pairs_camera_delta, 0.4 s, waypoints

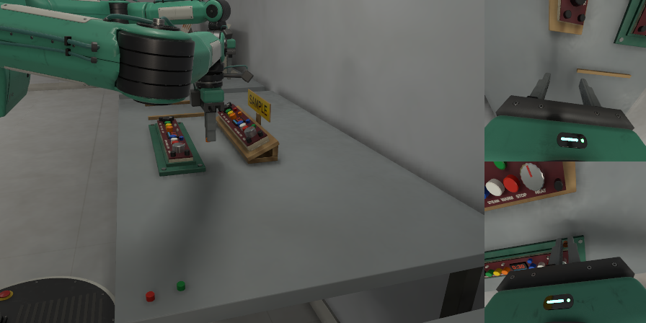R -78 -64 976, 0 93 37, 27 35 -90, 11. L -81 -292 1360, 0 93 38, -98 8 -20, 60. Base. Camera 1179, 0 -93 -37

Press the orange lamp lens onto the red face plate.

R: position x=-76 y=-47 z=+117 rotation rx=+0.2 ry=+0.0 rz=+0.0 grip=-11 | L: position x=+0 y=+0 z=+0 rotation rx=+0.1 ry=+0.0 rz=+0.0
